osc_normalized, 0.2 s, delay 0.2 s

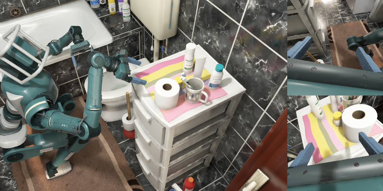R 499 -400 1038, 80 -26 -53, -30 -95 1, 110. L 366 77 762, -12 -86 -49, -93 27 -25, 110. Camera 147 -1082 1844, 29 55 -78, 88 -48 -1

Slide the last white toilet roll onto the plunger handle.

[-0.008, -0.133, 0.002, 0.008, -0.001, -0.039, -1.00, 0.000, 0.000, 0.000, 0.000, 0.000, 0.000, -1.00]
